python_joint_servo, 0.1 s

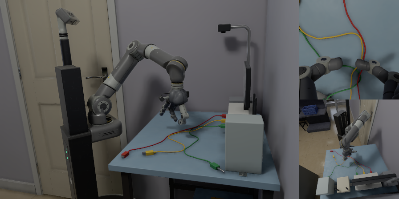R joints -2 40 -83 104 -111 -92 32, 331 -408 84, 0 3 -100, 10 99 3, 25, tips 0 -25 158, 30 125 156, 0 23 160, -30 125 157. Torso joints 650. Camera -352 -1401 505, 46 86 -24, 87 -48 -6
arm.servo_j([-0.038, 0.699, -1.447, 1.808, -1.944, -1.606, 0.555])
arm.gripper.move(0.025)
arm.move_thumb(0.000, -0.025, 0.158)
arm.move_index(0.030, 0.125, 0.156)
arm.move_middle(0.000, 0.023, 0.160)
arm.move_ring(-0.030, 0.125, 0.157)
torso.move(0.650)

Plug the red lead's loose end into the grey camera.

arm.servo_j([-0.025, 0.718, -1.494, 1.859, -2.051, -1.581, 0.349])
arm.move_index(0.030, 0.125, 0.157)
